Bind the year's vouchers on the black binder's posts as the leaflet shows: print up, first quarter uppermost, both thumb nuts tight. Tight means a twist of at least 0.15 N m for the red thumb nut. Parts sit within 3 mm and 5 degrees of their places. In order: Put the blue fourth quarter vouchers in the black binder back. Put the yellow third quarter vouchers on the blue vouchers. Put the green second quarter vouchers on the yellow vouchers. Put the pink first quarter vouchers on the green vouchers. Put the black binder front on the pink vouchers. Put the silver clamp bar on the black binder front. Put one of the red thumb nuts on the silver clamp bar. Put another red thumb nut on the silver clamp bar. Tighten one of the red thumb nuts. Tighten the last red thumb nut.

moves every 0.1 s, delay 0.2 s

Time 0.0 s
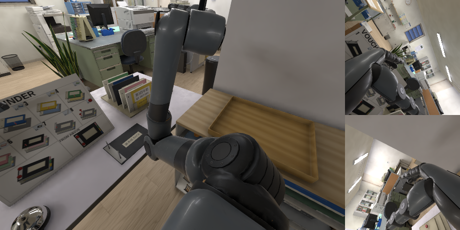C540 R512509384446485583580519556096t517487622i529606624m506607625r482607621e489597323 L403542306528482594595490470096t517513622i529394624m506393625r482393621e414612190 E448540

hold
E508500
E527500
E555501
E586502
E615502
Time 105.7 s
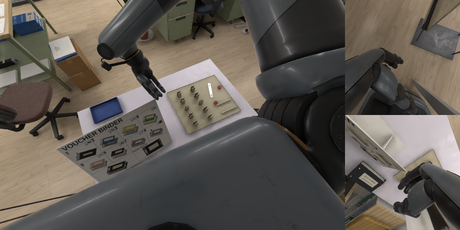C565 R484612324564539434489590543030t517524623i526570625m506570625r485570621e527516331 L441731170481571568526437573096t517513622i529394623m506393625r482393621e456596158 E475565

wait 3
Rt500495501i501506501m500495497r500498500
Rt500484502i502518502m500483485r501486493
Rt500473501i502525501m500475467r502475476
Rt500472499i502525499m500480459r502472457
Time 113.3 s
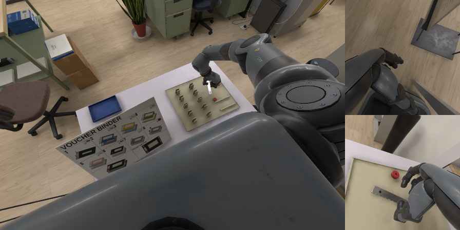C566 R564686387500600500599500487017t517523607i526569609m506544575r487540567e561577331 L442731170480571567525437574096t517513622i529394623m506393625r482393621e457595158 E475566

R500512500
R500507500
R500503500
hold
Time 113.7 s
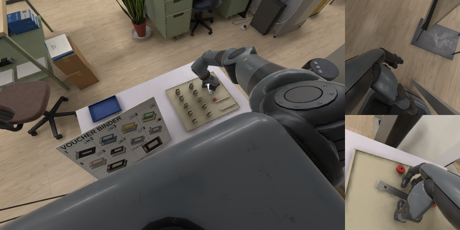C566 R564693386500600500599500487017t517523607i526569609m506544575r487540567e555584328 L442731170480571567525437574096t517513622i529394623m506393625r482393621e457595158 E475566

hold
Rt500505501i499496501
hold
Rt500504500
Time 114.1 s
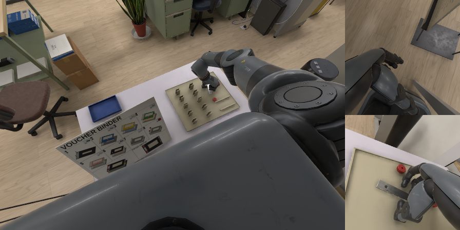C566 R564693387501600500599499487017t517523607i526569608m506544575r487540567e554585328 L442731170480571567525437574096t517513622i529394623m506393625r482393621e457595158 E475566

Rt500503500i499495500
Ri499495500
R498502500t500502500i499495500
Rt500502500i499495500
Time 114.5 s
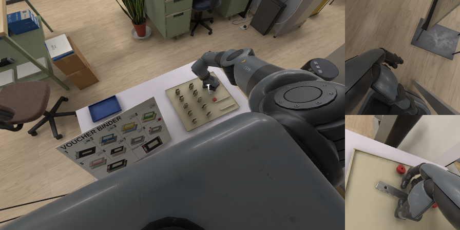C566 R564693387501600500599499487010t517528608i526565609m506544575r487540567e554585328 L442731170480571567525437574096t517513622i529394623m506393625r482393621e457595158 E475566

Rt500503500i499495500
Ri499495500
R499502500t500503500i500497500
Rt500500499i500499499m500500499r500500499
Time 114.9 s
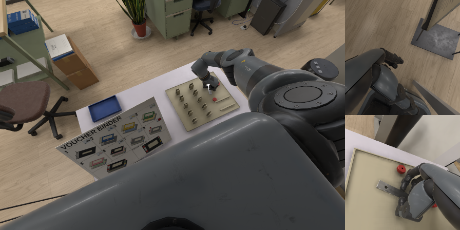C566 R564693387501600500599499487005t517530608i525559609m506544575r487540567e554585328 L442731170480571568525437574096t517513622i529394623m506393625r482393621e457595158 E475566

Rt501502499i500497498m500500497r500500497
hold
Rt501503499i500496499m500500497r500500497
Rm500500497r500500497
hold
Rm500500497r500500497
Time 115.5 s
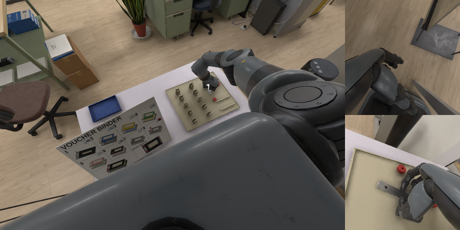C566 R564693387501600500599500487005t517530607i525559608m506544572r487540564e554585328 L442731170480571567525437574096t517513622i529394623m506393625r482393621e457595158 E475566

R499500500
R499496500m500500497r500500497
R499493500
R500490500t501504499i500495498m500500497r500501498
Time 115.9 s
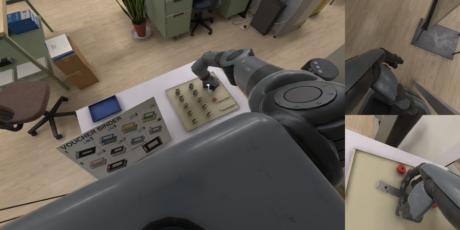C566 R564693387500600500599500487004t517530607i525559609m506544569r487540561e554585328 L442731170480571567525437574096t517513622i529394623m506393625r482393621e457595158 E475566

R500488500
R500486500
R498480492500505503500
R495472478501515509500
